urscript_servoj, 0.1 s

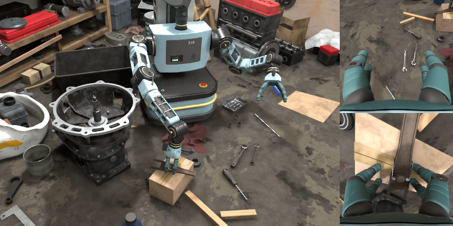R joints 85 11 -120 39 107 -72 48, 600 -193 127, -5 -11 -99, 93 -37 0, 61, tips 19 -39 131, 19 38 130, -19 39 129, -19 -42 131. L joints -21 31 45 128 74 -79 50, 420 393 299, 72 -33 -61, -51 -85 -14, 112, tips 19 66 131, 19 -66 131, -19 -66 131, -19 66 131. Torso joints 7. Camera 1583 -473 1186, -78 21 -59, 25 97 2
servoj([1.4814, 0.1915, -2.0990, 0.6795, 1.8742, -1.2532, 0.8379]) # right
rq_move(116) # right
set_thumb([0.019, -0.039, 0.131]) # right
set_index([0.019, 0.038, 0.130]) # right
set_middle([-0.019, 0.039, 0.129]) # right
set_ring([-0.019, -0.042, 0.131]) # right
servoj([-0.3704, 0.5342, 0.7929, 2.2417, 1.2932, -1.3797, 0.8740]) # left
rq_move(0) # left
set_thumb([0.019, 0.066, 0.131]) # left
set_index([0.019, -0.066, 0.131]) # left
set_middle([-0.019, -0.066, 0.131]) # left
set_ring([-0.019, 0.066, 0.131]) # left
set_torso([0.007])

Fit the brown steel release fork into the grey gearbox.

servoj([1.4800, 0.1893, -2.0982, 0.6712, 1.8761, -1.2571, 0.8407]) # right
rq_move(115) # right
set_index([0.019, 0.039, 0.131]) # right
set_middle([-0.019, 0.039, 0.131]) # right
set_ring([-0.019, -0.039, 0.131]) # right
